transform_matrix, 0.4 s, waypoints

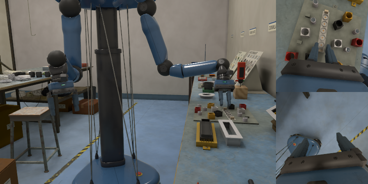R 463 -254 69, 21 9 -97, 42 -91 1, 94. L 442 523 38, 53 -22 -82, -38 -93 0, 26. Base. Camera 1495 -169 330, -96 22 -19, 23 97 -2
right matrix: 0.881 0.422 0.214 0.463 0.412 -0.906 0.092 -0.254 0.233 0.007 -0.972 0.069; gripper: 0.094
left matrix: 0.758 -0.378 0.532 0.442 -0.309 -0.926 -0.218 0.523 0.575 0.001 -0.818 0.038; gripper: 0.026
base: 0.000 0.000 0.000

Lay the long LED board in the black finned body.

right matrix: 0.881 0.422 0.214 0.463 0.412 -0.906 0.092 -0.254 0.233 0.007 -0.972 0.068
left matrix: 0.761 -0.370 0.533 0.442 -0.302 -0.929 -0.214 0.523 0.575 0.001 -0.818 0.026
